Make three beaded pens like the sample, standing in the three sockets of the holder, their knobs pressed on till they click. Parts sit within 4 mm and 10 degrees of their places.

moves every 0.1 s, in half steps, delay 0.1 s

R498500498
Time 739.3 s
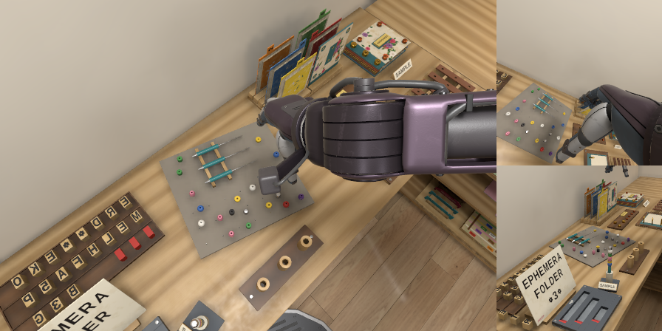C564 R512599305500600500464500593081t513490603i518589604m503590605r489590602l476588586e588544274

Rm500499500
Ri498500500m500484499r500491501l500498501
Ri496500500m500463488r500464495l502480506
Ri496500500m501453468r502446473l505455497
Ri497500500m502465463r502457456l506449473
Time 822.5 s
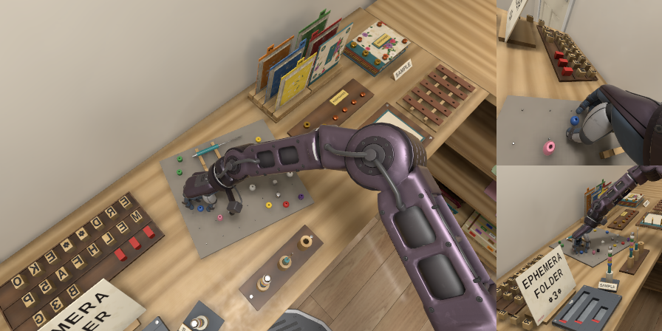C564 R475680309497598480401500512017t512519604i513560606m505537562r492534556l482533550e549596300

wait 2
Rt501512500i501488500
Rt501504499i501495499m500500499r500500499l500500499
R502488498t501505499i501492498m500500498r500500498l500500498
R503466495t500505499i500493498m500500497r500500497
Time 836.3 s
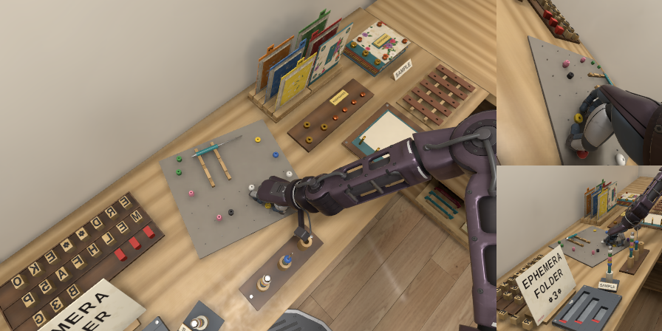C564 R516683312498600501411497546014t514521590i514559591m506537563r492534556l482533550e584592302

hold
Ri501495500
Ri501494500
Rt500498500
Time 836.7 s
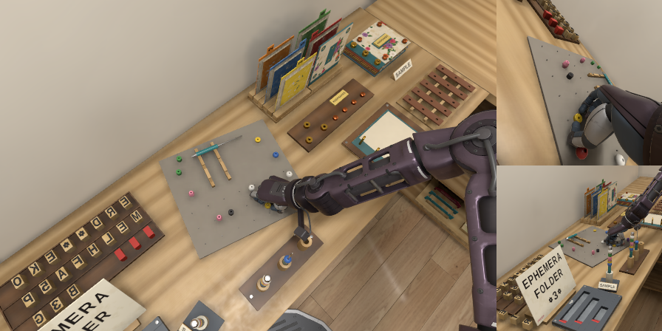C564 R516683312497600501411497546008t514525591i515553592m506537563r492534556l482533550e584592302

Rt500496500i501495500
Ri501495500
Ri500495500
Ri500495500
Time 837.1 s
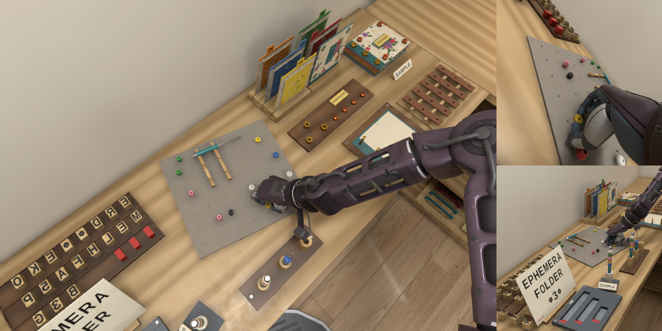C564 R515683313498600501411497546008t514522590i516548591m506537563r492534556l482533550e584592302

Ri500495500
Rt500499500i500499500
Rt500502499i500499499m500500499r500500499l501500499
Rm500500497r500500498l501500498
R499498496t500503500r500500497
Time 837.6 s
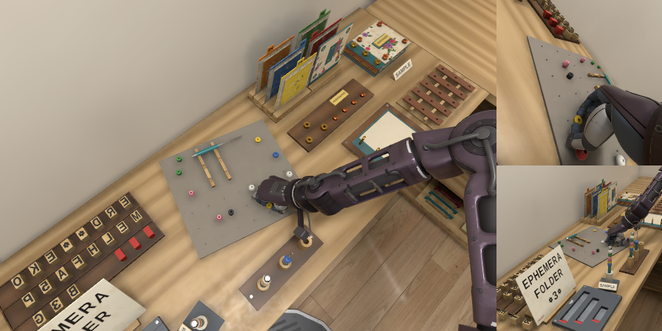C564 R515683312498600501411497546007t514522590i516547591m506537562r492534555l482533550e584592302

R499490496i500498500m500500497l500500498
R499474496e505482495
R499456494i501496499m500500498r500501498l500500498e513470491
R501438484498492500500e522454488
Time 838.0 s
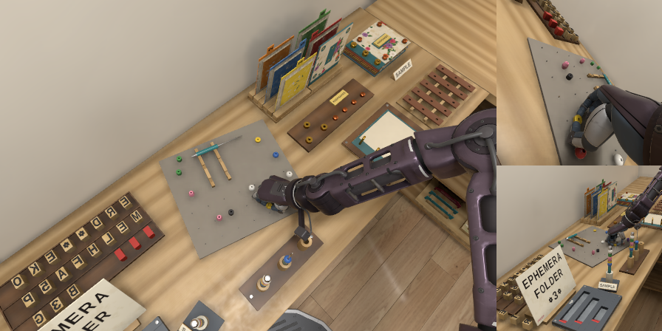C564 R516680312498600501411497546006t514524590i515547592m506537559r492533553l482533547e585589301

R506420466496478501500e527436481
R508420454496468501500e522428475
R508434454496464499500e520442476
R506446458496464499500e521458480
